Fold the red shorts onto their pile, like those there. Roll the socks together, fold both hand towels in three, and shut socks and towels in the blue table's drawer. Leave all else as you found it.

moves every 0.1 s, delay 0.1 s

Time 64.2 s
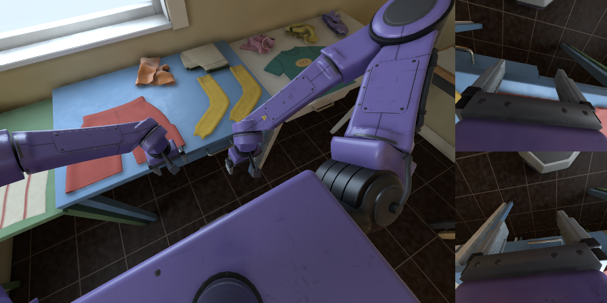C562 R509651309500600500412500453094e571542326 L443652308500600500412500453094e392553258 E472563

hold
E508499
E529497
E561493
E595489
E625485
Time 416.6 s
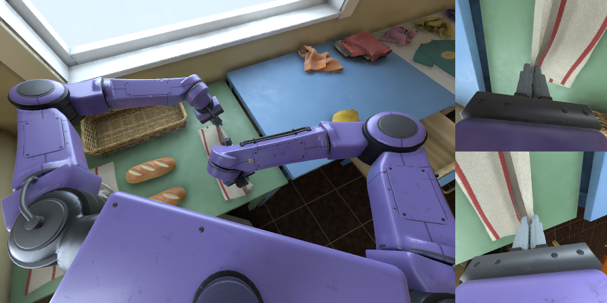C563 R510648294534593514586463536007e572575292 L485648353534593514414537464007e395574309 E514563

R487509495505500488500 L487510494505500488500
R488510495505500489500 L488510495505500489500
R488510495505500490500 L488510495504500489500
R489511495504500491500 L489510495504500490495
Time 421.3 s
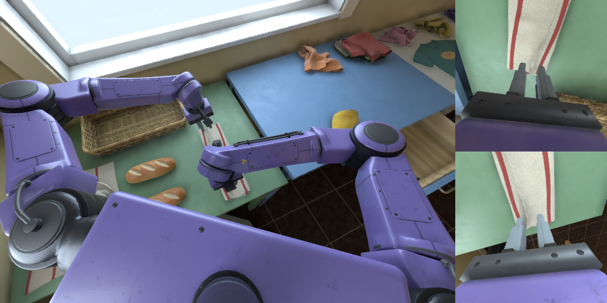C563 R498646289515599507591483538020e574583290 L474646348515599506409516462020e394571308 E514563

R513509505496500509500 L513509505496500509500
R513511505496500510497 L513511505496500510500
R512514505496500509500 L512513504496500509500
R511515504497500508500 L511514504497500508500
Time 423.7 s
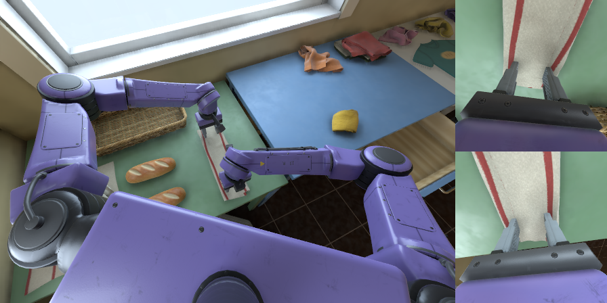C563 R501660290498600499592502539048e585596283 L477660350499600500408499461048e407574316 E514563

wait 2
R500494500 L500496500
R499487499 L500491500
R499477499500499500500 L500483500
R500469499500498500500 L500476499
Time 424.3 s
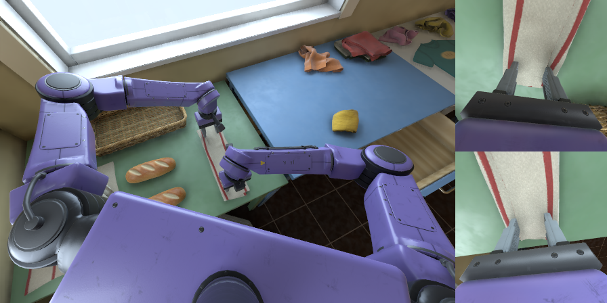C563 R501657290498600499592502539048e585594283 L477658349498600499408498461047e407573316 E514563

R505462500500495500500 L501470498500497500500
R512459500500492500500 L502467497500494500500
R519457501500490500500 L506465494500491500500
R526457500500489500500 L509464492500490500500
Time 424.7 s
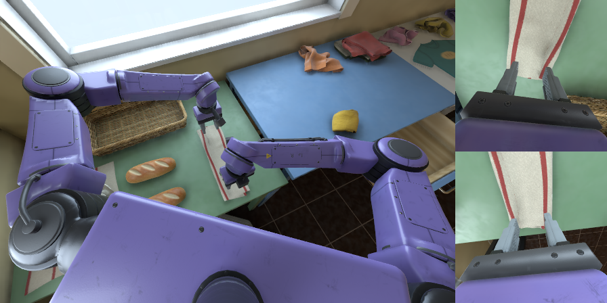C563 R503646290498600499590502544048e587589284 L477649349499600500409499458047e406569315 E514563

R531459501500489500500 L512465488500490500500e500489499
R534462500500488499503 L513466487500489500500
R535466500500488499500 L514468485500489500500
R535469500500487499507 L515470485500489500500
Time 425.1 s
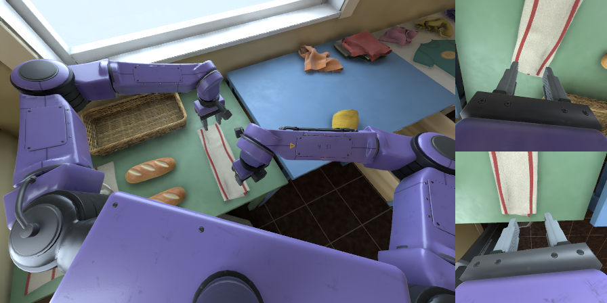C563 R514631290499600500583501556051e598577280 L481636345499600500416499446047e405564315 E514563

R535471501500487500500 L515472484500488500500
R535473501500486500505 L516474484500487500500
R536474501500486500500 L516475483500486500500
R537475501500486499505 L517476483500485500497
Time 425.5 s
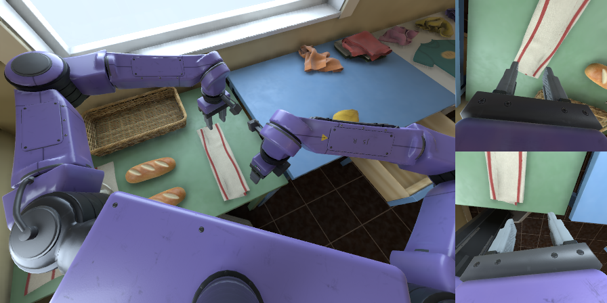C563 R525622291498600500573501568061e608570272 L486628340499600500424499435047e407561315 E514563

R539475501500486499500e526485469 L518476482500485500497
R540476501500486499506 L519477481500485500500
R542477500500486500500 L520478480500485500500
R543478501500486500505 L520478479500485500500
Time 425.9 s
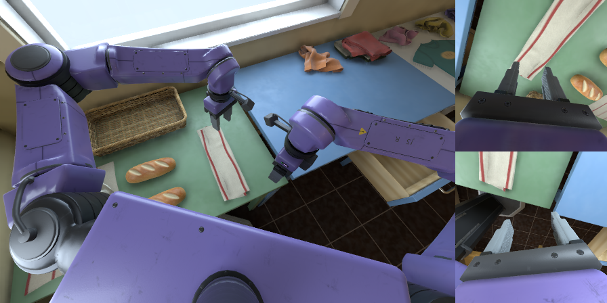C563 R536616291499600500563501578072e614567265 L491621335499600500434499425044e410559316 E514563

R545479501500486499500 L521479478500485500500
R546481501500485499505 L522480477500485499500
R547482500500485499500 L523481476500485499500e518497505
R548484501500486500505 L524482475500484499500
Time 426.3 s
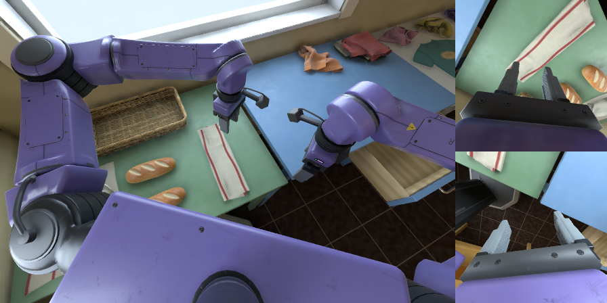C563 R552609292499600500548501588082e624563248 L499614327500600500449500414044e416556318 E514563

R550485501500486500500 L525483474500484500500
R551488501500486499504 L525485474500485500500
R550490501500487499500 L525487474500486500500
R546492500500488499503 L523489476500487500497
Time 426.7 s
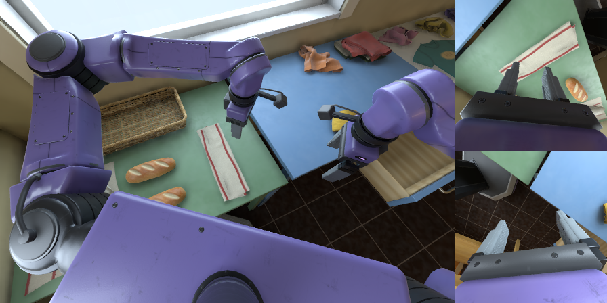C563 R568604292499600500534500594091e628562234 L507609319500600500465500406044e423554319 E514563

R539494501500490499500 L519491480500489500500
R530496501500492499500 L515494484500492500500
R519498501 L509496490500495499500
hold
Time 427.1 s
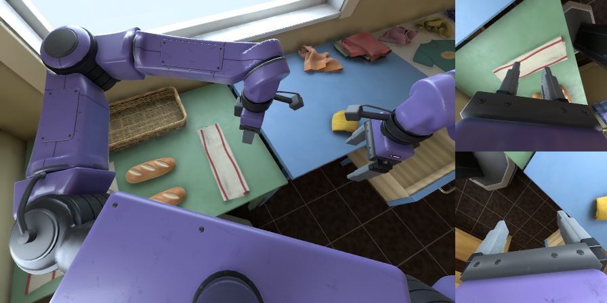C563 R579603292500600500525500597094e629563227 L512607313500600500475500403041e429553320 E514563

R503500500500499500500
R500500500 L500500500
hold
hold
hold
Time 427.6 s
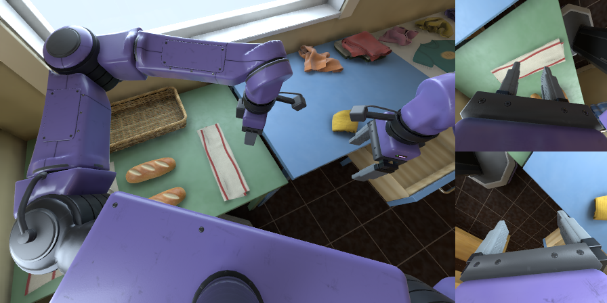C563 R580603292500600500524500597094e629564226 L513607313500600500476500403041e429554320 E514563

hold
E498500
E482498
E453493
E418488
E390484
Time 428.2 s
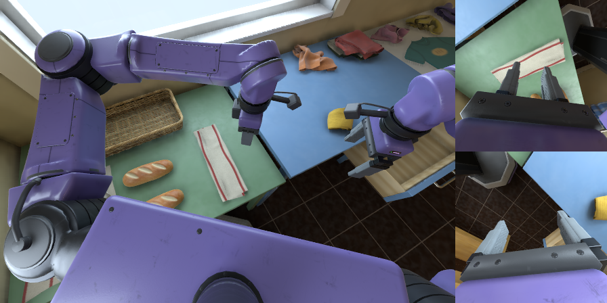C562 R574603300500600500515500599094e629564238 L505607314500600500485500401041e421554313 E509562

E378483
E386484
E412488
hold
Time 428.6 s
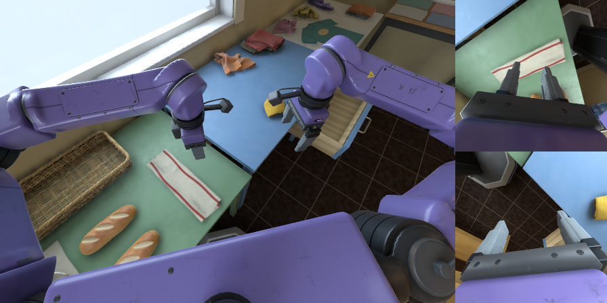C559 R538604324500600500473500596094e614565291 L470608309500600500527500404041e393555274 E485559

hold
hold
hold
hold
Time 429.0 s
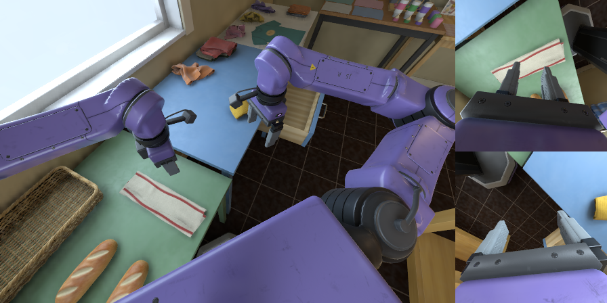C557 R521605330500600500456500590094e601565311 L456609303500600500544500410041e387555255 E474557

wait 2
B500500501
B500500504
B500500510
B500500517
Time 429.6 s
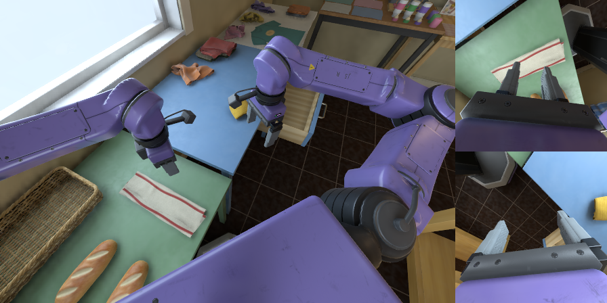C557 R520605330500600500456500590094e601566311 L456609303500600500544500410041e387555254 E474557

B500500524
B500500530
R499500500 B500500537
L499500499 B500500542
